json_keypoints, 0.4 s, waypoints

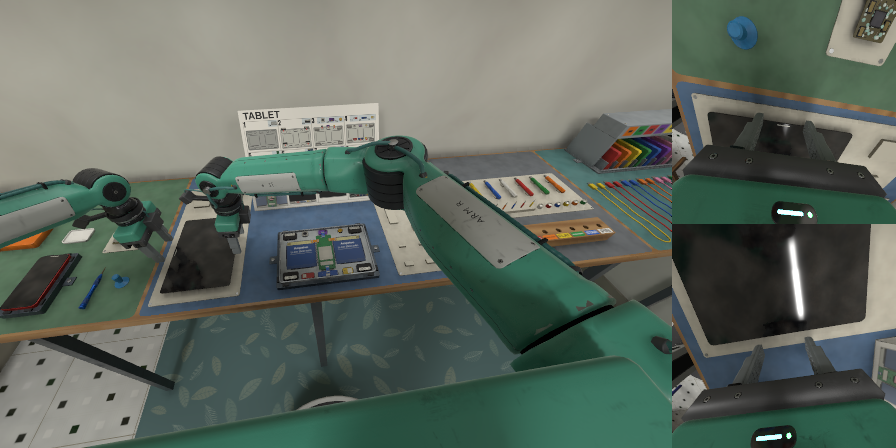R 599 195 32, 0 9 -100, 100 0 0, 60. L 599 392 32, 0 -8 -100, 100 -1 0, 60. Base. Camera 132 -9 571, 67 -10 -74, -14 -99 0
{"right": {"points": [600.0, 185.1, 151.1, 559.3, 195.4, 31.8, 639.6, 195.3, 31.4]}, "left": {"points": [599.1, 401.7, 151.4, 639.0, 391.3, 31.9, 559.4, 391.9, 31.8]}, "base": [0.0, 0.0, 0.000]}

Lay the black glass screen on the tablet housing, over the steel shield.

{"right": {"points": [600.2, 187.0, 135.1, 559.6, 197.4, 15.7, 639.9, 197.3, 15.4]}, "left": {"points": [601.1, 401.4, 135.4, 641.0, 391.1, 15.9, 561.4, 391.6, 15.8]}, "base": [0.5, -0.4, 0.000]}
